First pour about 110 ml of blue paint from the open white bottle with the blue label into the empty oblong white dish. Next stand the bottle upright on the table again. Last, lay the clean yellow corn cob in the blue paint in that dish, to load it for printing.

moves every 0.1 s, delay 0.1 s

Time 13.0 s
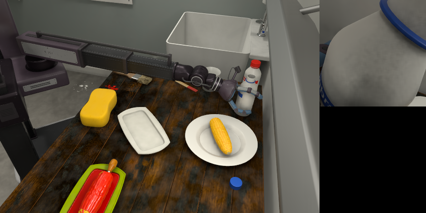C539 R597660462591528469468500405084t500445647i542524647m460523646e518643490

R505499499t500508500i489494500m510494500
Rt500510500i489494500m510494500
R502500500t500512500i489494500m510494500
R501500500t500508500i489494500m510494500
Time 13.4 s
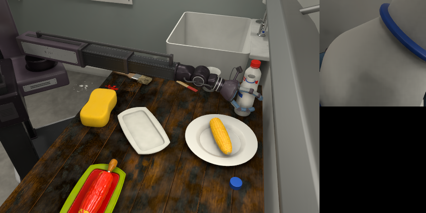C539 R599660462591528469468500405058t500456647i530517647m471517647e519643489

Rt500498500i489494500m510494500
Ri495497500m511492500
Rt500503499i499499499m506495499
R501500500t500516497i492495495m507494495
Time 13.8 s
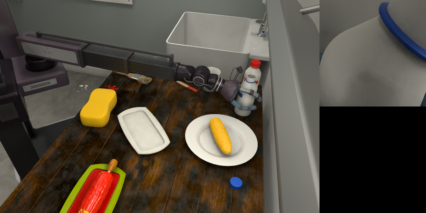C539 R599660462591528469468500405046t500454647i520512647m480513648e519643489

Rt500525494i482489490m515489490
Rt500527492i475485484m524483483
Ri482488489m521484486
Ri490492495m513486491
